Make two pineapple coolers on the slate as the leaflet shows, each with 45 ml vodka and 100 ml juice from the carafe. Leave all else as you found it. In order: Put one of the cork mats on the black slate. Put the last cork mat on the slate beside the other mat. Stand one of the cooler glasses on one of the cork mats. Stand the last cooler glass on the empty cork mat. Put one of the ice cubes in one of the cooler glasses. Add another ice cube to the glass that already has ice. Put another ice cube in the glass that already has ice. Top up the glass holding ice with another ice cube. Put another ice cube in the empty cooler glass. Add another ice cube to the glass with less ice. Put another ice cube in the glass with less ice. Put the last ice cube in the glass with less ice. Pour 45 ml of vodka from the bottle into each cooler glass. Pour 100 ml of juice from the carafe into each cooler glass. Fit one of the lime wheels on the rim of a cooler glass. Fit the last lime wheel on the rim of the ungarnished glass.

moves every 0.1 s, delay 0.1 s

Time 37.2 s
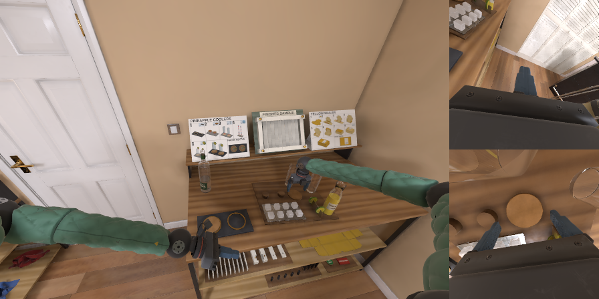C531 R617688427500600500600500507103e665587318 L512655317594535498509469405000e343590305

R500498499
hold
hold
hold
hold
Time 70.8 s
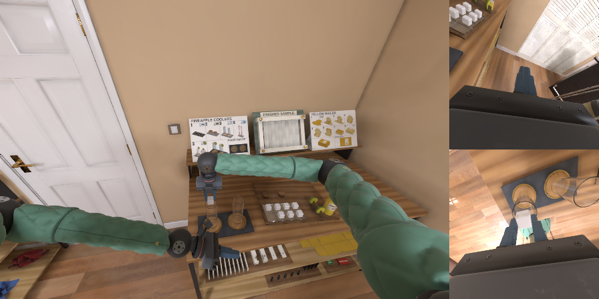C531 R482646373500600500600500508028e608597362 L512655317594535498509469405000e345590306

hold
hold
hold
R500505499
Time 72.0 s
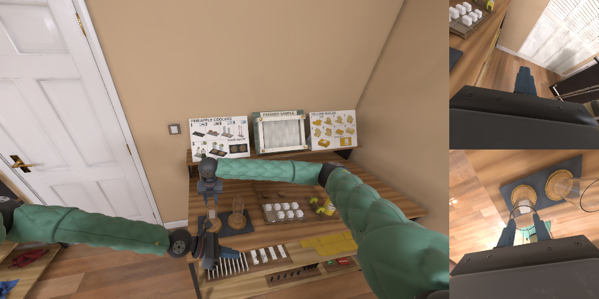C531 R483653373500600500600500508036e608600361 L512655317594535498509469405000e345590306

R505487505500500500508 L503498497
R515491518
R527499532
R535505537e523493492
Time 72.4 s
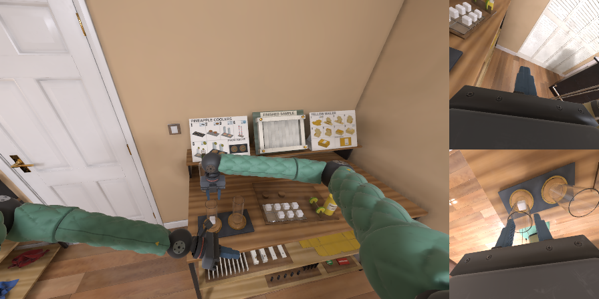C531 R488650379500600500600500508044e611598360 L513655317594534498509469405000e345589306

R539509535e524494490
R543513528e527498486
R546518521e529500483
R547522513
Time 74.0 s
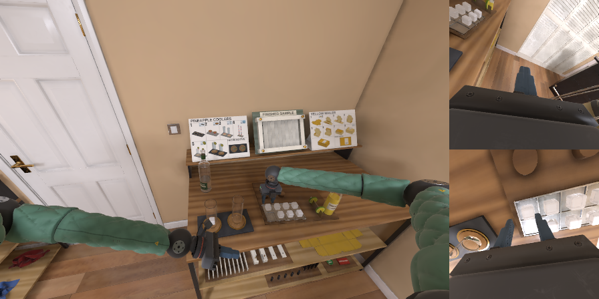C531 R564685400500600500600500507044e658592325 L512655317594535498509469405000e344590306

hold
hold
hold
hold
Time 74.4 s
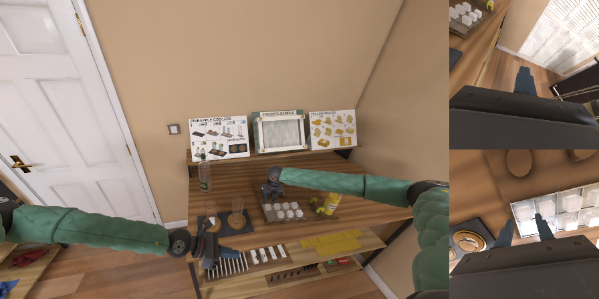C531 R566685400500600500600500508044e660591324 L512655317594535498509469405000e344590306

hold
hold
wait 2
R499506498
R499513498
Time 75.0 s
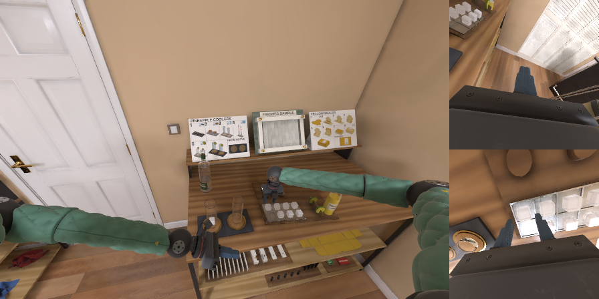C531 R566685400500600500600500508044e659591324 L512655317594535498509469405000e344590306

R500516498
R500515498501500500474
R500510498
R499504498
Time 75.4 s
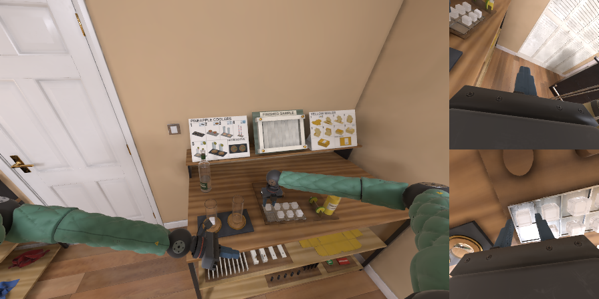C531 R566692400500600500600500508044e658594324 L512655317594535498509469405000e344590306

hold
hold
hold
hold
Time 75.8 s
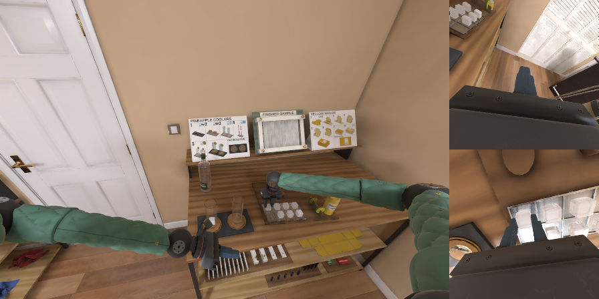C531 R566694400500600500600500508028e658595325 L512655317594535498509469405000e344590306

hold
R500492499
R499483499
R491470499
R480462499
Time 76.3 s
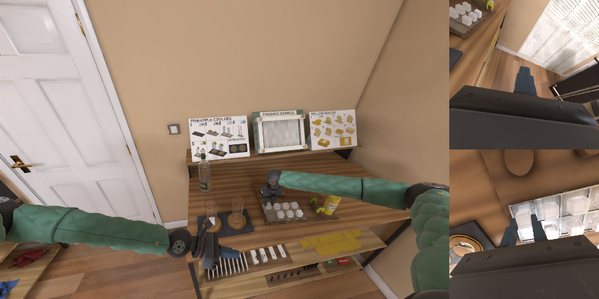C531 R565689400500600500600500507028e659594324 L512655317594535498509469405000e344590306

R466463499e483499520
R455470499e475502527
R451473498e472506528
R453472497e472505527
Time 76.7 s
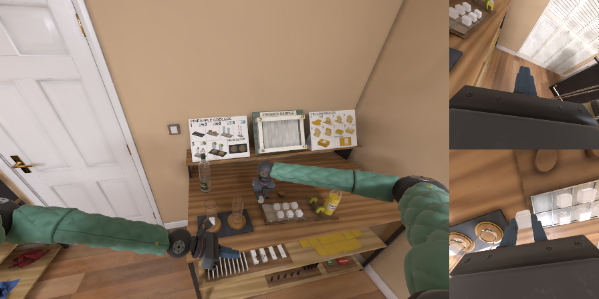C531 R550675400500600500600500508028e654592331 L512655317594535498509469405000e344591306

R454468497e471502527
R455466495e471501526
R457465494e470499526 L501498497
R458465493
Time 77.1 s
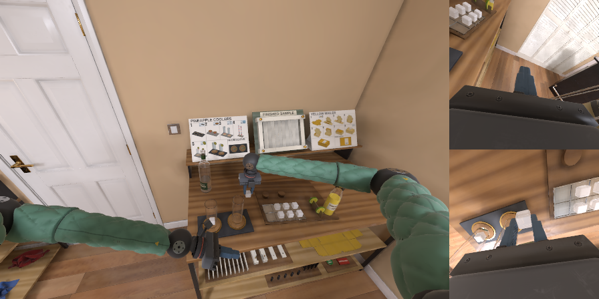C531 R530662398500600500600500508028e644592340 L512655316594535498509469405000e344590306

R456465492
R454468488
R455475483
R454479478e462501523
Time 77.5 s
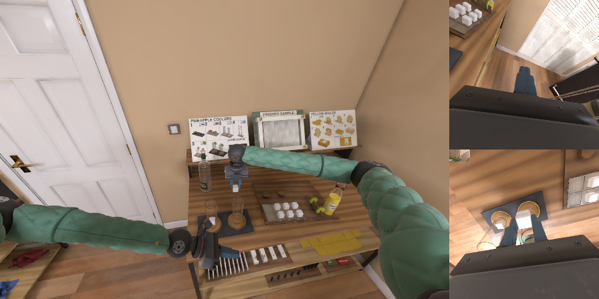C531 R511648395500600500600500508028e632591350 L512655317594535498509469405000e344590306

R455486472e462502521
R456493467e463506518
R459500464
R466504467
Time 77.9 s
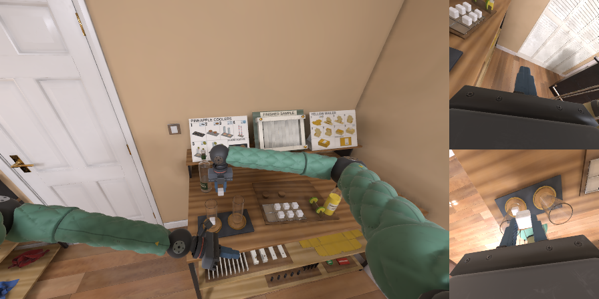C531 R492644382500600501600500508028e618592358 L512655316594535498509469405000e345590306

R475505474
R485503483
R493501491
hold
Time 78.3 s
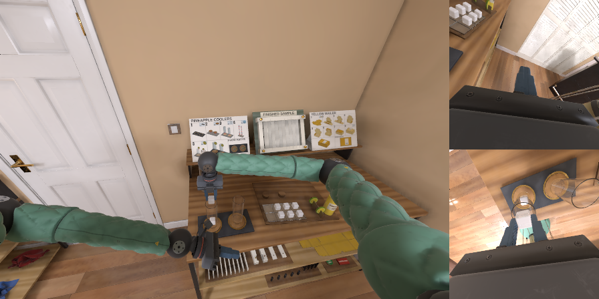C531 R483646373500600500600500508028e609596362 L513655317594534498509469405000e345589306

hold
hold
hold
R500505499
R500511499
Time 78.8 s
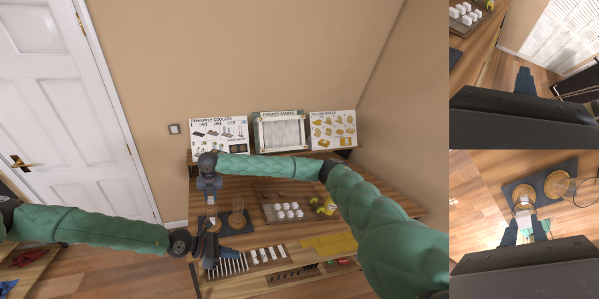C531 R483646373500600500600500508028e608597362 L512655317594535498509469405000e345589306

R500513499
R500512499500500500510
R501508499500500500508
hold
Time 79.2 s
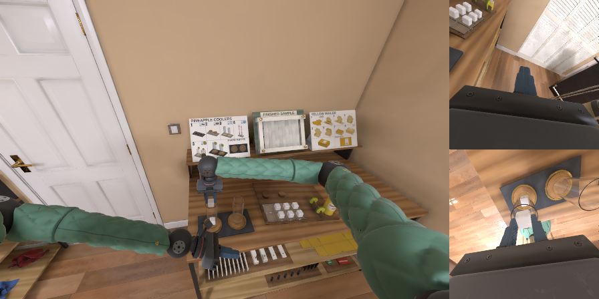C531 R483652373500600500600500508034e608599361 L512655317594535498509469405000e345589306

hold
R500497498
R502492498
R507487496500500500508
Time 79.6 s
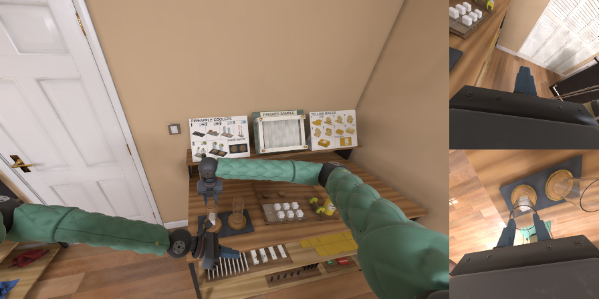C531 R483652373500600500600500508036e608600361 L512655317594535498509469405000e345589306

R523490490 L503498497
R540496484e536493485
R550500482
R552502482
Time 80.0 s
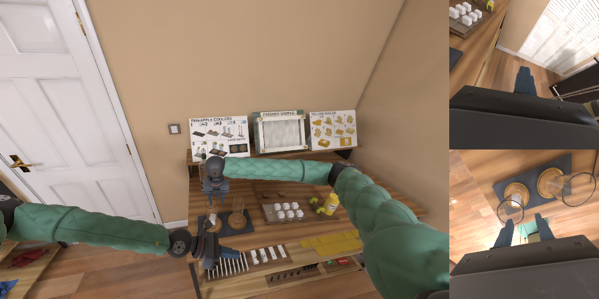C531 R493649369500600500600500508044e619597357 L513655316594534498509469405000e346589306

R553507485
R551511490
R551517496e542493468
R548521503e537492470
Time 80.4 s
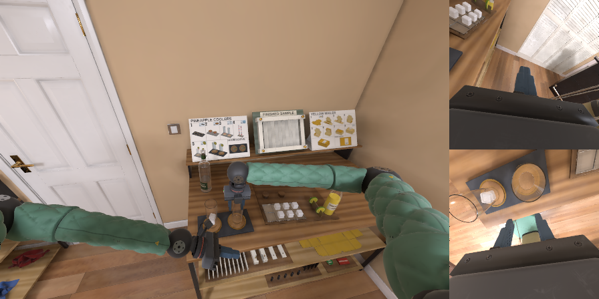C531 R515652364500600500600500508044e640594344 L512655317594535498509469405000e345589307

R548524508e532493471
R547524512
R546522516
R546523517
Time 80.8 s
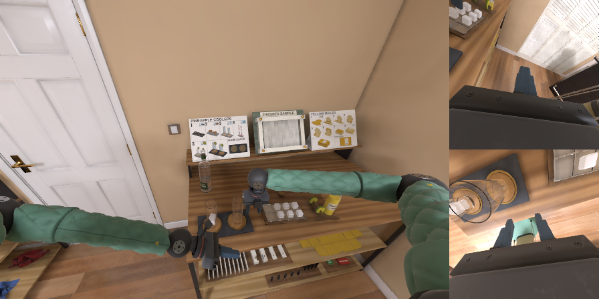C531 R536663367500600500600500508044e656591330 L512655317594535498509469405000e344590306

R545522519
R545521519
R544520520e512492486
R544521521
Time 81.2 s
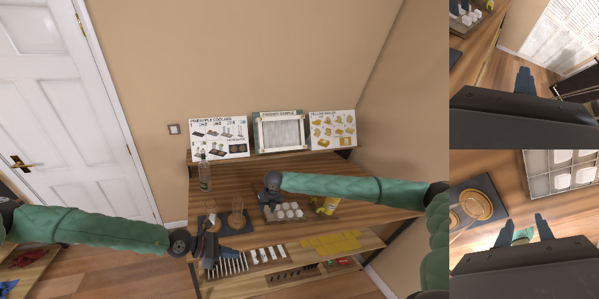C531 R557674376500600500600500508044e665588319 L512655317594535498509469405000e344590306

R543520521
R539518518
R530512513
R518507508
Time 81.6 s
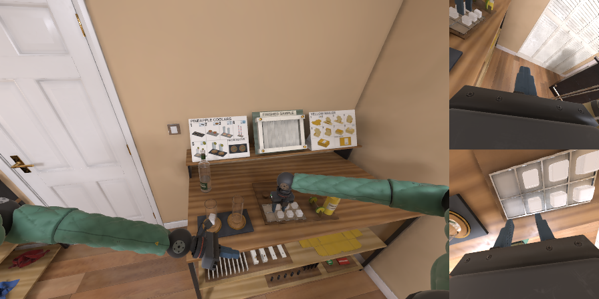C531 R575683385500600500600500508044e670585312 L512655317594535498510469405000e344590306

R508502503
hold
hold
hold
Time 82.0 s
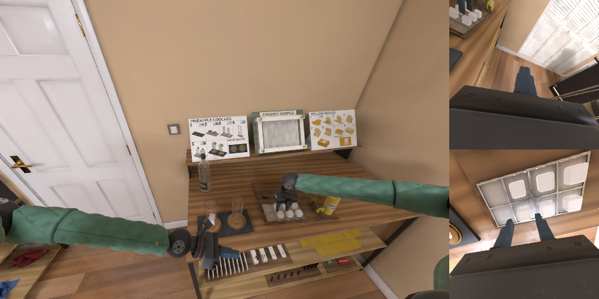C531 R580685388500600500600500508044e671585311 L512655317594535498509469405000e343591305

R499506499
R499514499
R500517498
R500515498500500500474
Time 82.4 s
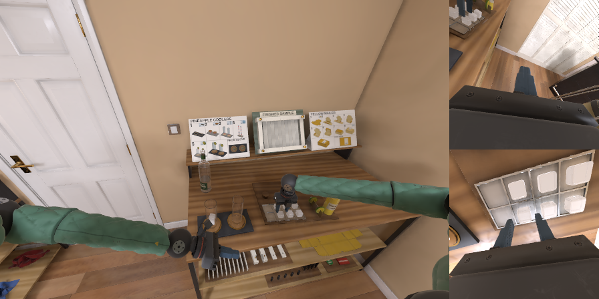C531 R580689388500600500600500508044e670586312 L512655317594535498509469405000e343591306

R499510498
R499503499
hold
hold
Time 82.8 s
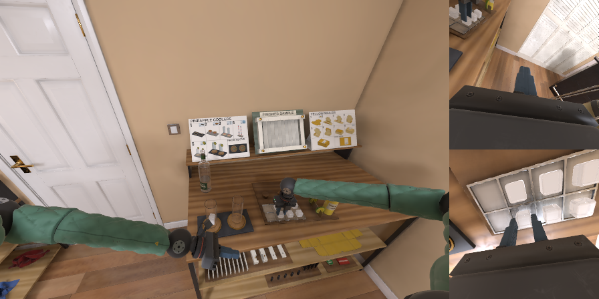C531 R580694387500600500600500508028e669588312 L512655317594535498509469405000e343591306

hold
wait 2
R499492499
R498483498 L500498498
R491470495
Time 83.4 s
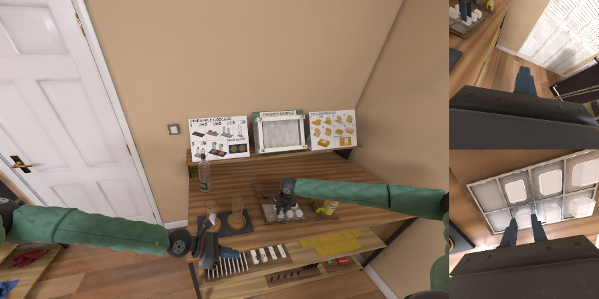C531 R581693387500600500600500508028e669588312 L512655317594535498509469405000e343591306

R482461491e498492506
R470463484e494495511
R460470480
R456474480
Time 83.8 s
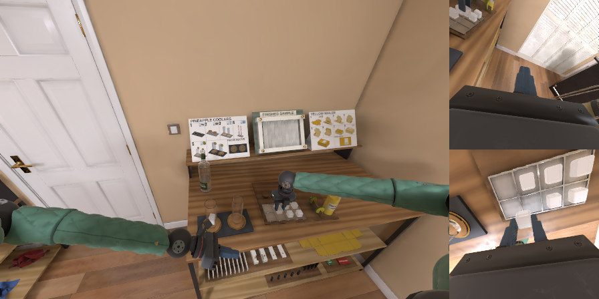C531 R573679384500600500600500508028e670584312 L512655317594535498509469405000e343591305

R456473480
R457471480
R456469480e481505525
R457468481e479503527
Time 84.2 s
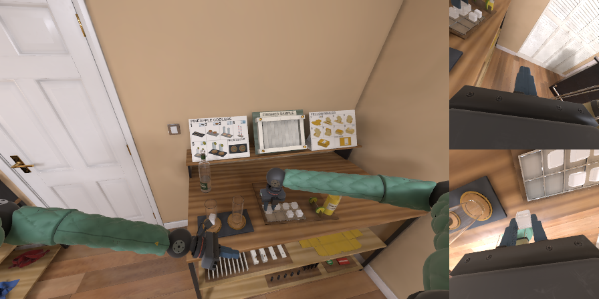C531 R554668375500600500600500508028e665587319 L512655317594535498509469405000e343591305

R458468481
R457468482
R456469484
R453472488
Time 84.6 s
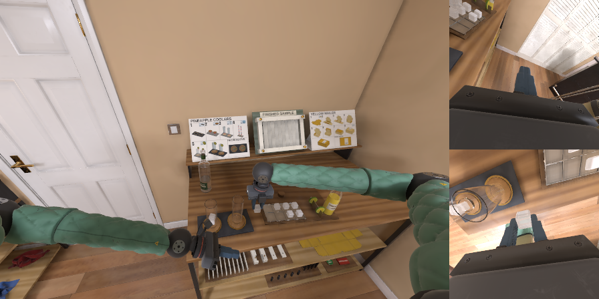C531 R536654368500600500600500508028e656588330 L512655317594535498509469405000e344591306

R450477493e458506538
R447483498e452506539
R447488502
R447494506
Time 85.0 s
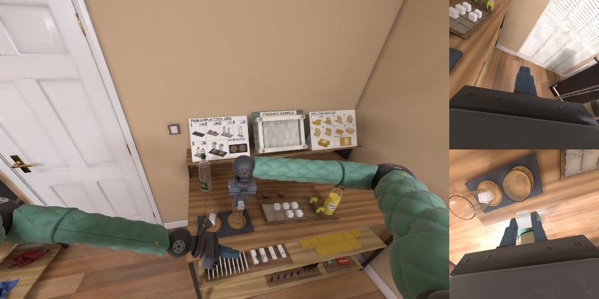C531 R515644365500600500600500508028e639590346 L512655317594535498509469405000e344591306

R448499510
R451503512
R455505513e453507522
R468505511
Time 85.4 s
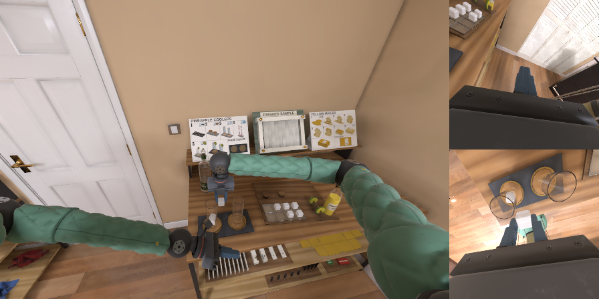C531 R493644369500600499600500508028e618595358 L512655317594535498509469405000e345590306

R479502507
R491501502
hold
hold
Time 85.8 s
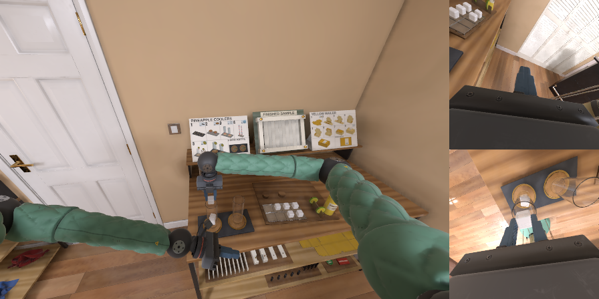C531 R483646373500600500600500508028e608596362 L513655316594534498509469405000e345589306

hold
hold
hold
R500499499
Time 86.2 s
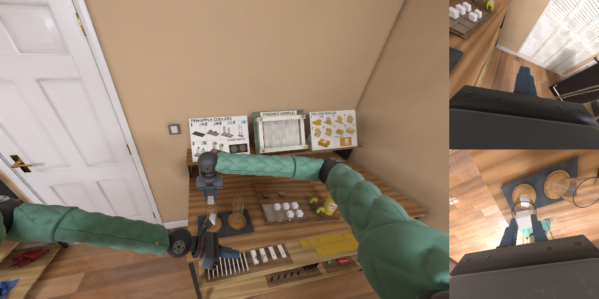C531 R483646373500600500600500508028e608596362 L512655317594535498509469405000e345589306

R501499499
hold
hold
hold
R500505499
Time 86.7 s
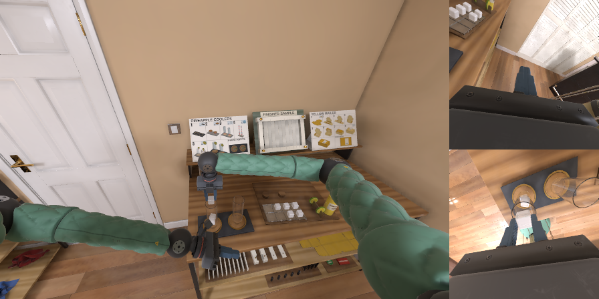C531 R483646373500600500600500508028e608596362 L512655317594535498509469405000e345589306

R500511499
R500514498
R500512499500500500510
R500506499500500500508
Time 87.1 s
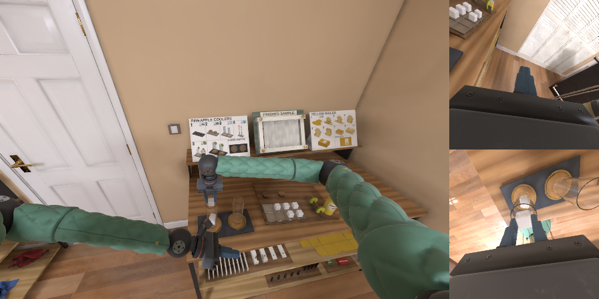C531 R483651373500600500600500508028e608598361 L512655317594535498509469405000e345589306

R500501499
hold
R500498499
R502492500
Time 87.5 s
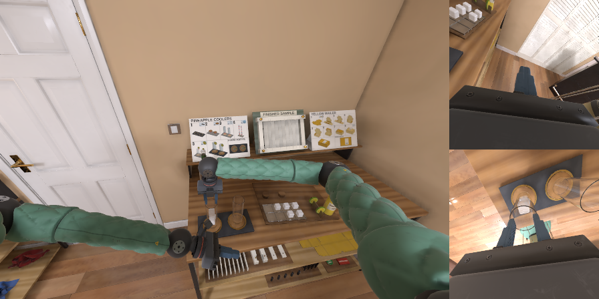C531 R483653373500600500600500508036e608599361 L512655317594535498509469405000e345589306

R506486503501500500508 L503498497
R520487513
R535492524
R543495530e531488488
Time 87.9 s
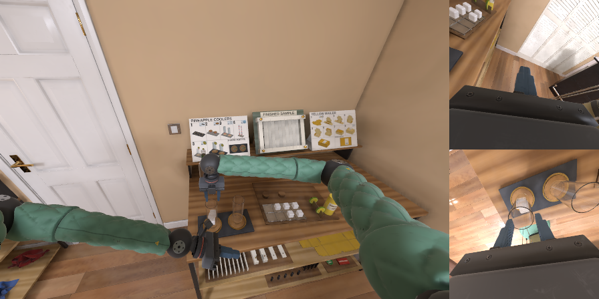C531 R487649376500600500600500508044e612597360 L513655317594534498509469405000e346589306

R546497530e531487487
R547502527
R547507523
R548513519
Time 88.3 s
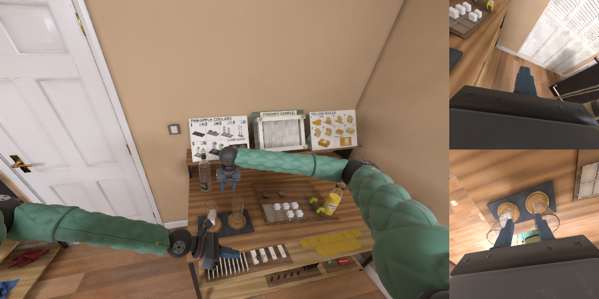C531 R506649389500600500600500508044e627592353 L512655317594535498509469405000e345589306

R548518514
R548523509e527500479
R548525506e525499479
R547526504e523501479
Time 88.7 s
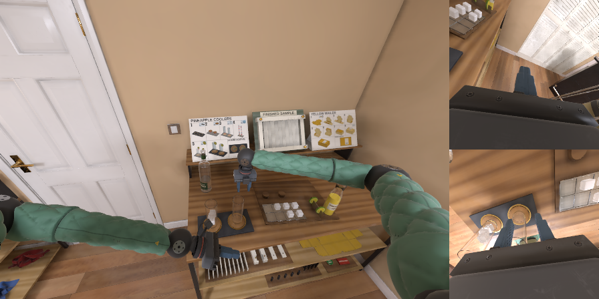C531 R528657396500600500600500508044e642591343 L512655317594535498509469405000e345589306

R547527503e522501479
R546525503
R548525503
R549525503
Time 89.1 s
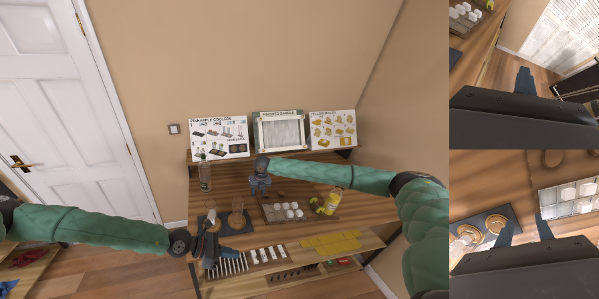C531 R548669398500600500600500508044e654590332 L512654317594535498509469405000e344589306

R547524503
R546522504
R542520503
R532514502e505497494
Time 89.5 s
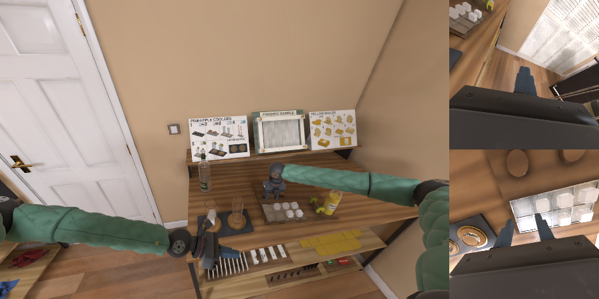C531 R569680401500600500600500508044e662589322 L512654317594535498509469405000e344590306

R519508500e501499499
R508502500
hold
R499498499
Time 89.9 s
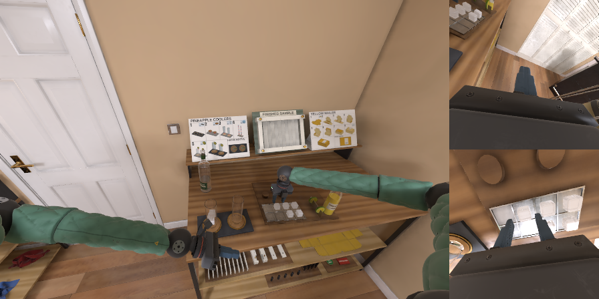C531 R579685402500600500600500508044e665587318 L512654317594535498509469405000e343590306

hold
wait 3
R499497499
hold
hold
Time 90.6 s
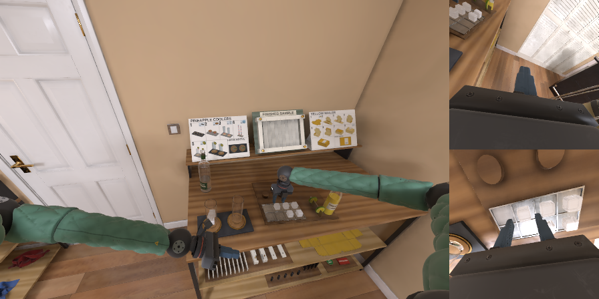C531 R579685402500600500600500508044e665587318 L512654317594535498509469405000e344590306

hold
R499506498
R499514498
R499516499
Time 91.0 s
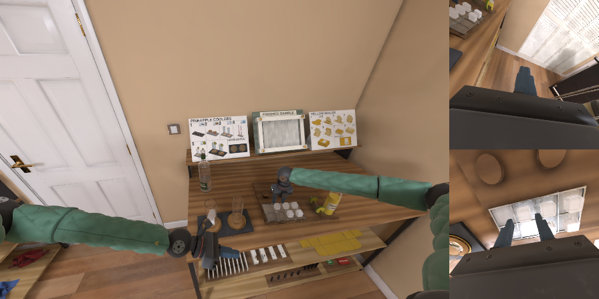C531 R579687401500600500600500508044e665588318 L512654317594535498509469405000e344590306

R499515499500500500474
R499510499
R499504498
hold
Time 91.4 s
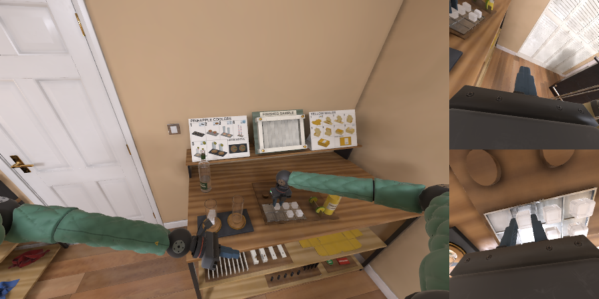C531 R579693402500600500600500508028e664591319 L512654317594535498509469405000e344590306

hold
hold
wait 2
R500493499
R498484499
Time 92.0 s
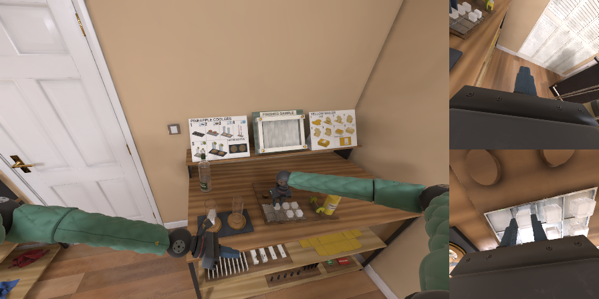C531 R579693402500600500600500508028e664591319 L512654317594535498509469405000e344590306

R491470498
R481462497 L500498497
R466464496e487497518
R455471496
